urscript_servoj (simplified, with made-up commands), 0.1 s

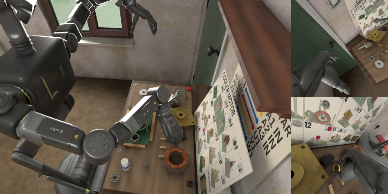R joints 75 8 -79 71 36 -104 106, 576 -64 26, 0 -1 -100, 65 -76 0, 10, tips 15 29 124, 15 65 125, 6 43 74, -10 40 66, -21 39 60. L joints 7 102 25 118 96 -79 33, 380 383 303, 0 0 -100, -100 0 0, 96, tips 15 12 123, 21 -106 124, 4 -106 125, -13 -107 122, -28 -104 102. Torso joints 291. Base. Camera 546 -530 744, -13 70 -70, 99 15 -3
right: servoj([1.3097, 0.1436, -1.3809, 1.2476, 0.6228, -1.8231, 1.8423])
right: rq_move(227)
right: set_thumb([0.015, 0.029, 0.124])
right: set_index([0.015, 0.065, 0.125])
right: set_middle([0.006, 0.043, 0.074])
right: set_ring([-0.010, 0.040, 0.066])
right: set_little([-0.021, 0.039, 0.060])
left: servoj([0.1294, 1.7821, 0.4385, 2.0583, 1.6708, -1.3743, 0.5805])
left: rq_move(0)
left: set_thumb([0.015, 0.012, 0.123])
left: set_index([0.021, -0.106, 0.124])
left: set_middle([0.004, -0.106, 0.125])
left: set_ring([-0.013, -0.107, 0.122])
left: set_little([-0.028, -0.104, 0.102])
set_torso([0.291])
set_base([0.000, 0.000, 0.0000])

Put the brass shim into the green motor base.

right: servoj([1.3088, 0.1435, -1.3823, 1.2463, 0.6215, -1.8219, 1.8425])
right: rq_move(244)
right: set_thumb([0.015, 0.034, 0.124])
right: set_index([0.015, 0.062, 0.126])
right: set_middle([0.006, 0.044, 0.074])
right: set_little([-0.021, 0.039, 0.059])
left: servoj([0.1282, 1.7840, 0.4388, 2.0579, 1.6716, -1.3730, 0.5807])
set_base([0.000, 0.000, -0.0002])
